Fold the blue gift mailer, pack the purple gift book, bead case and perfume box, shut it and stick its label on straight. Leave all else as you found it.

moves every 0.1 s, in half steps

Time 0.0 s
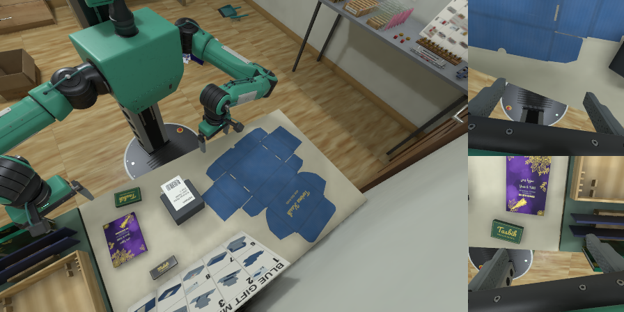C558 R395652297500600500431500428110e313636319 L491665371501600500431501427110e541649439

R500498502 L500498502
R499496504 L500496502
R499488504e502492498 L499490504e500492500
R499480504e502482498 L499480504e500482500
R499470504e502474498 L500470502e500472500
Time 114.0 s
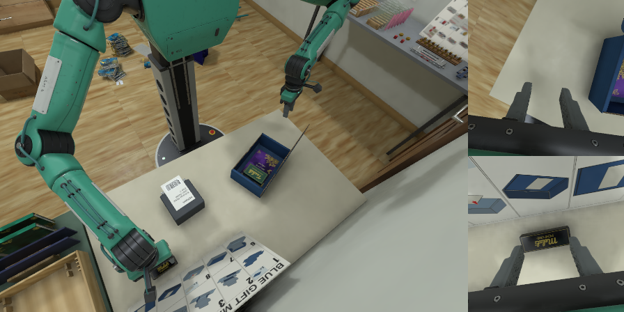C558 R452689266508599489416500446064e380626336 L572669415514598489440500420040e613587495

R499498504498500500540
R499498504500500500540
R498498502500500500521
hold
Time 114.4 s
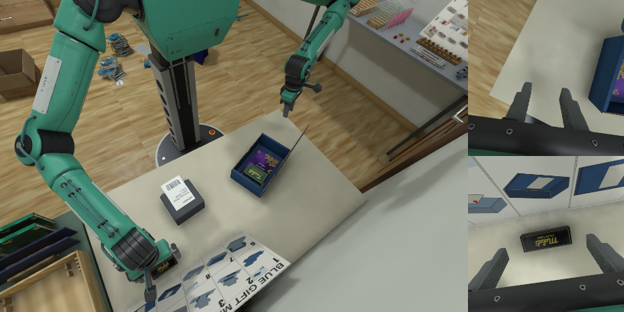C558 R452689266508599488416500446110e379626336 L572669415514598489440500420040e613587495

hold
R500510502
R502530502500498500500
R502544502500496500500
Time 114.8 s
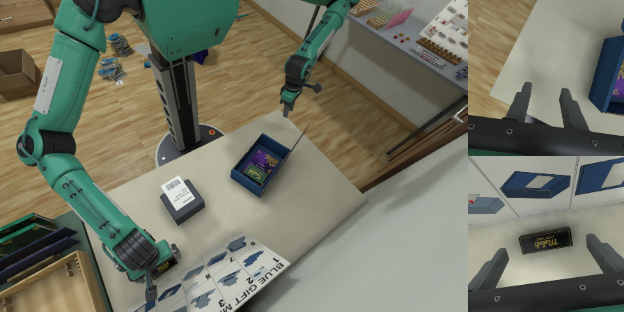C558 R452691266508599488416500446110e380627336 L572669415514598489440500420040e613587495

R502546500500496500500
R502538502500496500500
R500526502
R498514502
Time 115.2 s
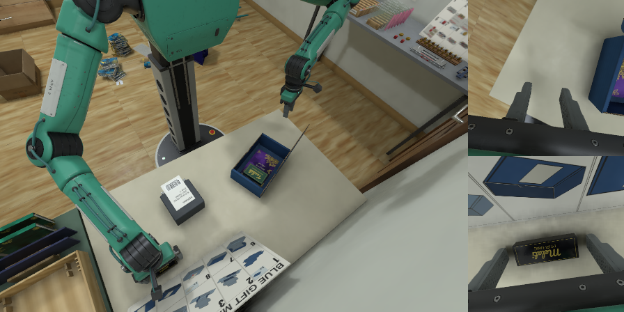C558 R453701266508599489418500443110e383630337 L572669415514598490440500420040e613587495

R500504502
hold
hold
R500498502500500500467
hold
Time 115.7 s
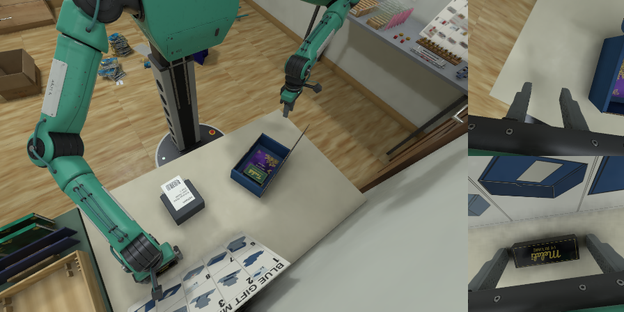C558 R452702266508599489418500443110e383630337 L572669415514598489440500420040e613587495

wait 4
R500498502500500500490
hold
hold
hold
R500488502
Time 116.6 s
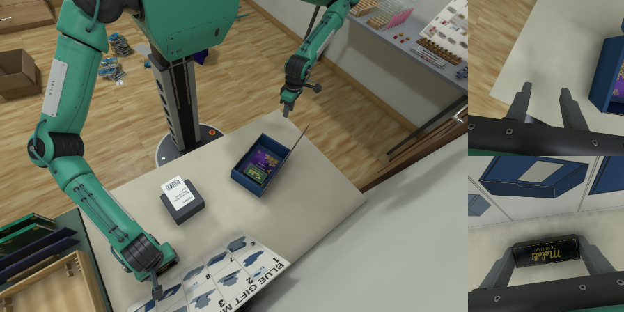C558 R453702266508599489418500443084e383630337 L572669415514598489440500420040e613587495

R500468502
R500438502
R499412504
R510404516
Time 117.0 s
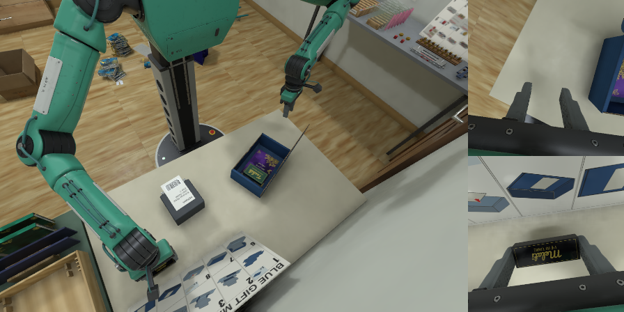C558 R453690266508599488418500443084e380627336 L572669415514598490440500420040e613587495

R529414536500496500500
R546440557500494500500
R561470571502494500500
R569490581502492500500
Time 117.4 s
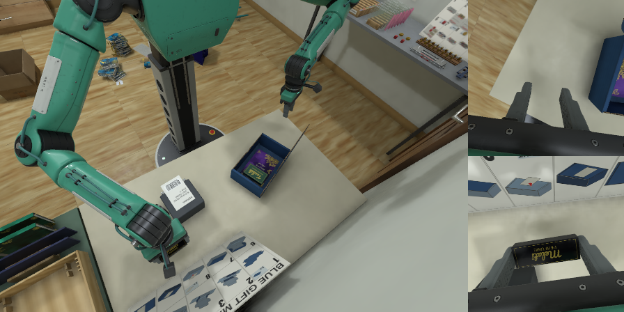C558 R464677279508599489420500440084e380626335 L572669415514598490440500420040e613587495

R571494581500492500500
R571496583500492500500
R569496581500492500500
R569498581500492500500
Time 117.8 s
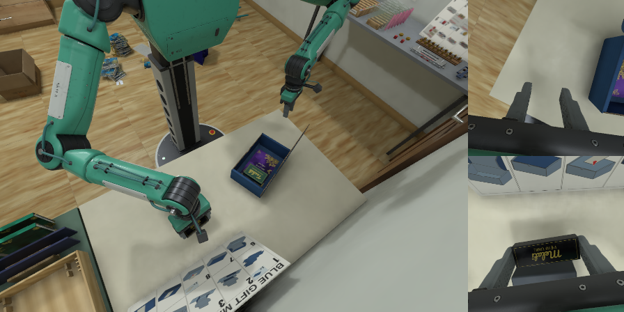C558 R480676297509599489424499435084e388631336 L572669415514598490440500420040e613587495

R569498581500494500500e550522503
R569496581502494498500
R569494581502492498500
R569496581500492500500
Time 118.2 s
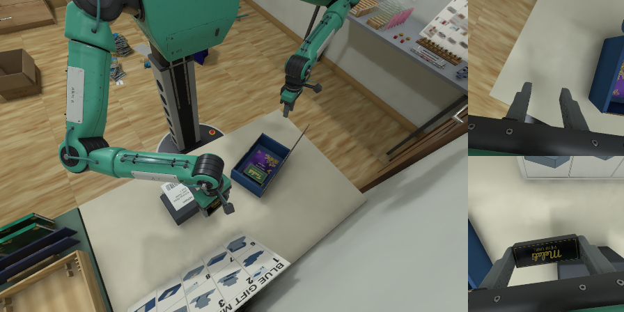C558 R494676311510599490427500432084e399636337 L572669415514598490440500420040e613587495

R569496583500492500500
R569496581500492500500
R569496581500492500500
R567496580500492500500
